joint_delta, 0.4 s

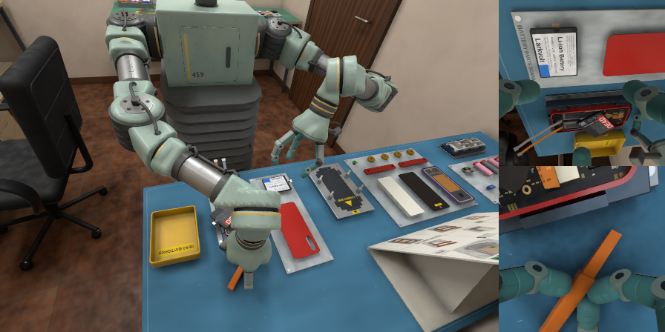R joints 83 -1 -94 44 118 -99 29, 619 2 801, 0 0 -100, 68 74 0, 11, tips 0 -18 131, 7 10 131, -6 10 131. L joints 69 50 -55 127 -129 111 69, 426 166 931, 14 -34 -93, 84 54 -7, 78, tips 0 47 147, 41 -24 147, -40 -23 147. Torso joints 296. Base. Camera 806 -85 1345, -66 24 -71, 25 96 9

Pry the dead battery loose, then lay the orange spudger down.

R522507506517522475520538t500482505i523510505m475510505 L500500500500500500500499t500501500i500500500m500500500 B500500500
